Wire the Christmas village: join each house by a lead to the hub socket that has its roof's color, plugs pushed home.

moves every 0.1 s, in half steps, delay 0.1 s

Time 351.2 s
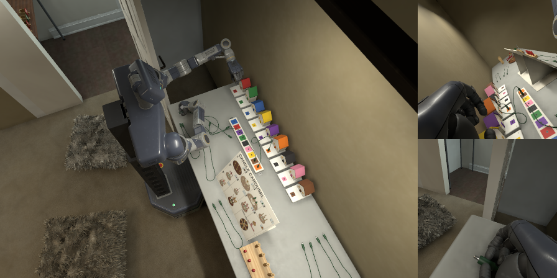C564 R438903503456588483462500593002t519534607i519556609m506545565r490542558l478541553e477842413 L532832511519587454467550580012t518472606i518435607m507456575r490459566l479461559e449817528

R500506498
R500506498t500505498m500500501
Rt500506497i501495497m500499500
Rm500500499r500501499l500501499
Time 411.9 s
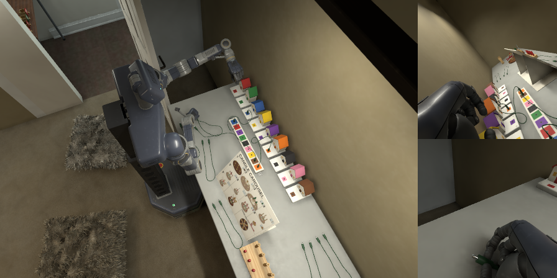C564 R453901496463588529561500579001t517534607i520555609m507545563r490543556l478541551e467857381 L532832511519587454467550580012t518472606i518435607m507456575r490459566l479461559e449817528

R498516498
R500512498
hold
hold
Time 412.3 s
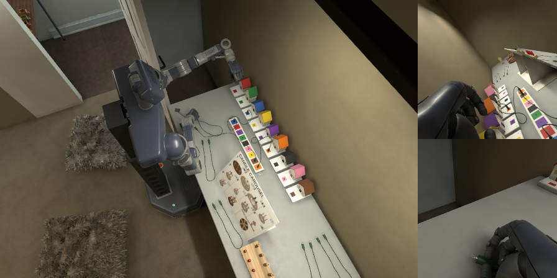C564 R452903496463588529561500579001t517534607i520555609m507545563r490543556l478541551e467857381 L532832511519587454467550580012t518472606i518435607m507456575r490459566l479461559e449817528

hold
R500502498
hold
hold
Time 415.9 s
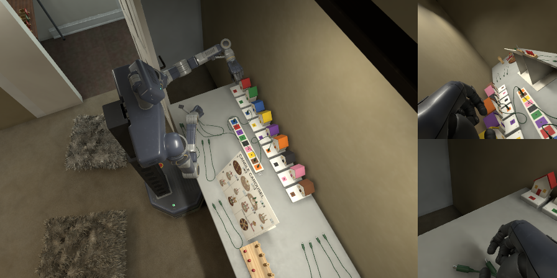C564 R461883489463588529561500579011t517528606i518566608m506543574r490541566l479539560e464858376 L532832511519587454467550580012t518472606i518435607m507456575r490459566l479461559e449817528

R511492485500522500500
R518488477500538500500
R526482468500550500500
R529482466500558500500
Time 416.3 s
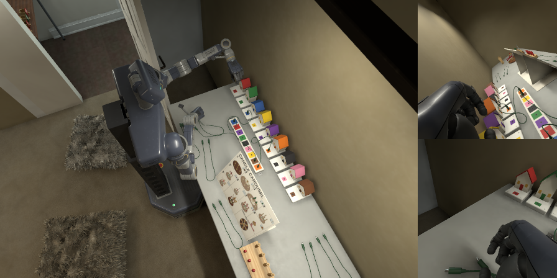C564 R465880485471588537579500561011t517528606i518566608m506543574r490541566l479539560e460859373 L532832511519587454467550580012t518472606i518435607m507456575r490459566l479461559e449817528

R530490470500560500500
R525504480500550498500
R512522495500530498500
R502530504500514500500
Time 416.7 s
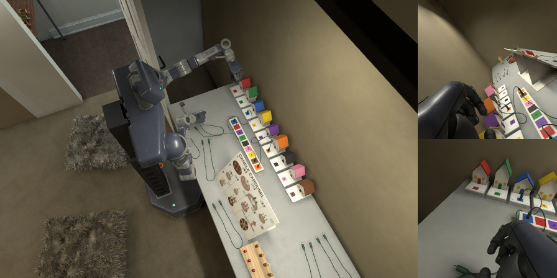C564 R471880481486588545595500530011t517528606i518566608m506543574r490541566l479539560e460858374 L532832511519587453467550580012t518472606i518435607m507456575r490459566l479461559e449817528

R498520502
R498508498
hold
hold
R495516512
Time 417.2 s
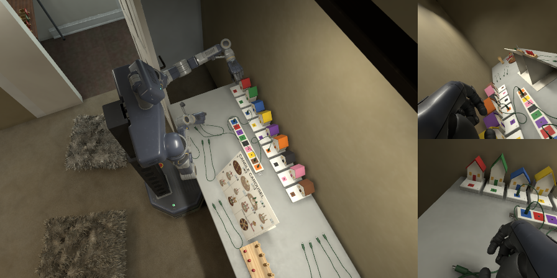C564 R471883482487588545596500528011t517528606i518566608m506543574r490541566l479539560e460858374 L532832511519587454467550580012t518472606i518435607m507456575r490459566l479461559e449817528

R492534529
R489552539500498498500
R487564539500496498500
R490566531
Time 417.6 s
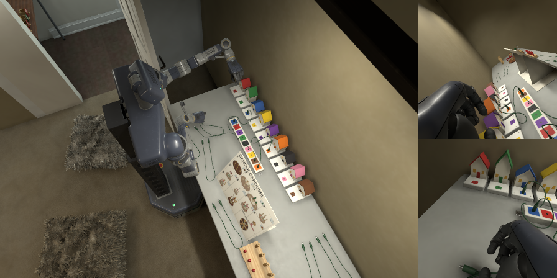C564 R469891488487589545596500529011t517528606i518566608m506543574r490541566l479539560e465857381 L532832511519587454467550580012t518472606i518435607m507456575r490459566l479461559e449817528

R493560519502498500500
R497546508
R498532502
R498516498
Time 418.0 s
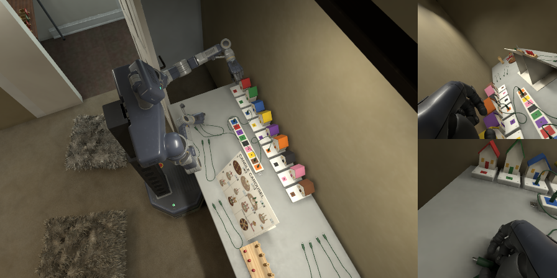C564 R468903492486588545595500530011t517528606i518566608m506543574r490541566l479539560e466857384 L532832511519587454467550580012t518472606i518435607m507456575r490459566l479461559e449817528

hold
R500506498t500499501
hold
Rt500499502
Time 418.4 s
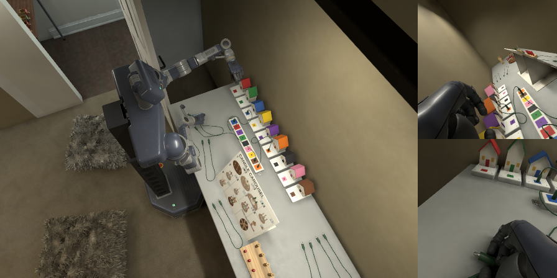C564 R468903493486588545595500530011t517529605i518566608m506543574r490541566l479539560e466857384 L532832511519587454467550580012t518472606i518435607m507456575r490459566l479461559e449817528

hold
Rt500504502i500495500
Rt500504501
Ri500495500
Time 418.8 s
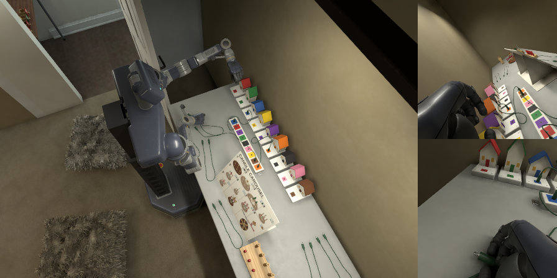C564 R468903492486588545595500530007t518531606i518563608m506543574r490541566l479539560e466857384 L532832511519587454467550580012t518472606i518435607m507456575r490459566l479461559e449817528

R500504498t499502500i500495500
Ri500495500
Rt500502501i501495500
Rt500503501i501494500
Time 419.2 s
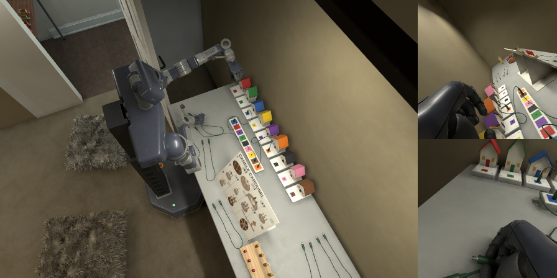C564 R468903493486588545595500530003t518533606i518558609m506543573r490541566l479539560e466857384 L532832511519587454467550580012t518472606i518435607m507456575r490459566l479461559e449817528

Rt499499500i500499499
Rt500503499i501496497r500500499l500500499
Rt500506497i501493495m501500497r500500497l500500497
Rt500508497i501492496l501500497
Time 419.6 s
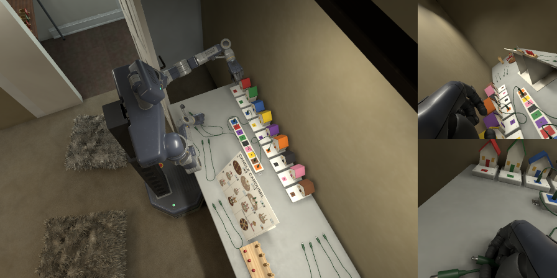C564 R468903493486588545595500530001t518534606i519556608m506543573r490541565l479539559e466857384 L532832511519587454467550580012t518472606i518435607m507456575r490459566l479461559e449817528

Rm500500497r500500497
Rm500500497r500500497l501501497
Rm500500497
Rm500500497r500500497
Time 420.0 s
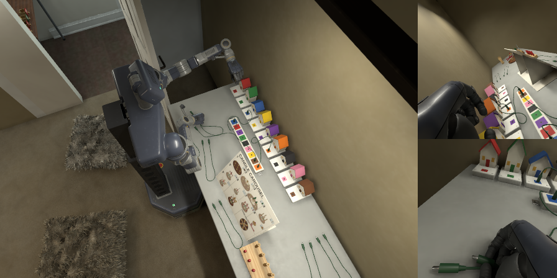C564 R468903493486588545595500530000t518534606i519556608m506543569r490541562l479540555e466857384 L532832511519587454467550580012t518472606i518435607m507456575r490459566l479461559e449817528

Rm500500497r500500497l500500498
hold
Rm500500497r500501497l500500498
R502498496
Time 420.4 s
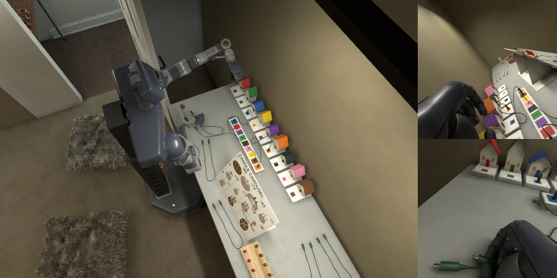C564 R468903493486588545595500530000t518534606i519556608m507543566r490541559l479540553e466857384 L532832511519587454467550580012t518472606i518435607m507456575r490459566l479461559e449817528

R506472494498500500500
R515440489496500496500i501492496m500501498r500501498l500501499
R541422483487500491500
R565416479479500484500
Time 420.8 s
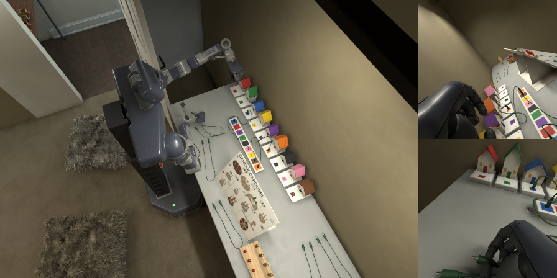C564 R473892490489591541595498530001t518534606i519556608m507544563r490542556l478541551e467857384 L532832511519587454467550580012t518472606i518435607m507456575r490459566l479461559e449817528

R579418478474500480500
R587426477470500478500
R590432475468498476500
R590438475466496477500
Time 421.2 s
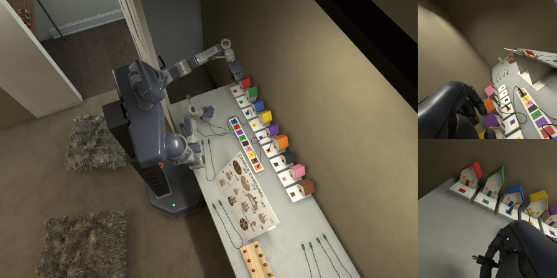C564 R492876485504598520594490532001t518534606i519556608m507544563r490542556l478541551e474853390 L532832511519587453467550580012t518472606i518435607m507456575r490459566l479461559e449817528

R592446475464494475500e555470536
R594454475462492473500
R594460473458492473500
R592466473454490473500
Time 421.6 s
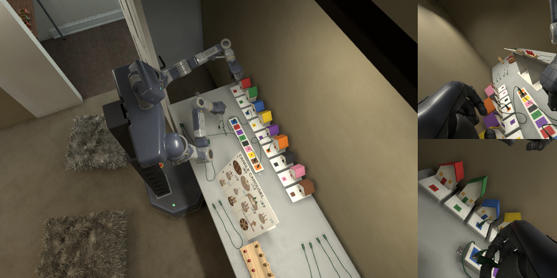C564 R513865478522597492589483541001t518534606i519556608m507544563r490542556l478541551e485847397 L532832511519587454467550580012t518472606i518435607m507456575r490459566l479461559e449817528

R588474473450488474500
R584484473448490476500
R574500474444490476500
R560520473440492477500
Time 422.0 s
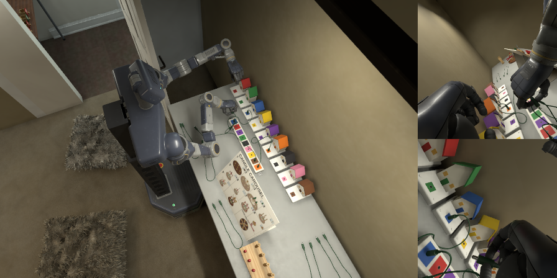C564 R533861471540581458583487555001t518534606i519556608m507544563r490542556l478541551e493840401 L532832511519587454467550580012t518472606i518435607m507456575r490459566l479461559e449817528

R538546477442498480500
R519564483451502484500
R507562489469502490500
R502548494488502495500e495494516
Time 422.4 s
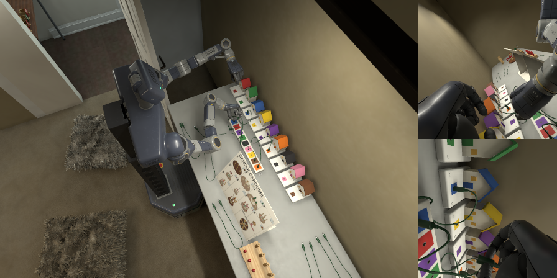C564 R539871466548556432582499557001t518534606i519556608m507544563r490542556l478541551e492837408 L532832511519587454467550580012t518472606i518435607m507456575r490459566l479461559e449817528

R498528494496500498500e500496506
R498510496
hold
hold
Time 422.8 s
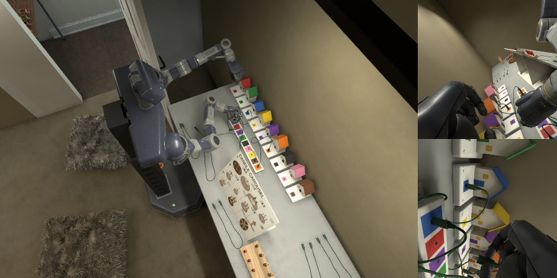C564 R539875466548554431582499557001t518534606i519556608m507544563r490542556l478541551e492837408 L532832511519587454467550580012t518472606i518435607m507456575r490459566l479461559e449817528

R498524500
R498546500
R498558500502500502500
R498560500
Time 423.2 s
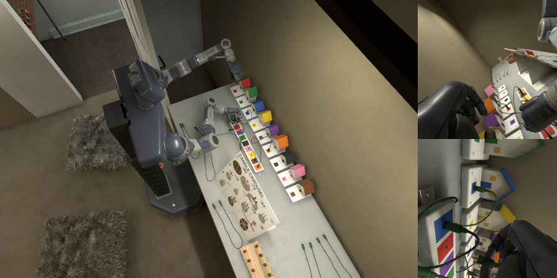C564 R539883466548554431582500557001t518534606i519556608m507544563r490542556l478541551e490838410 L532832511519587454467550580012t518472606i518435607m507456575r490459566l479461559e449817528

R500548498
R500532498
R498516500
hold
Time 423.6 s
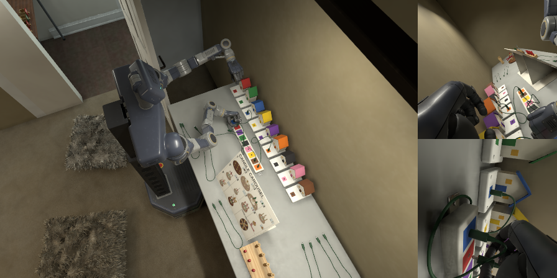C564 R538890466548555431582500557001t518534606i519556608m507544563r490542556l478541551e487838412 L532832511519587454467550580012t518472606i518435607m507456575r490459566l479461559e449817528

R500500498
hold
hold
R500502498
R502506498
